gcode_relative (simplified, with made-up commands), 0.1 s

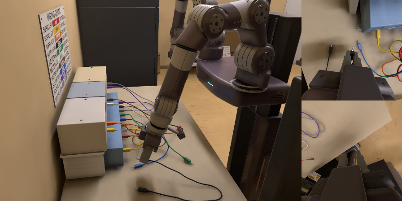R 170 -413 962, 3 17 -98, -48 -86 -16, 30. L 455 266 873, 29 -9 -95, -29 -96 0, 11. Base. Camera 551 933 1415, -15 -89 -43, -99 16 1

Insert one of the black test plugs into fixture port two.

T2 G91 G1 X3.8 Y-19.5 Z2.0 A0.5 B0.2 C3.4 S0.0
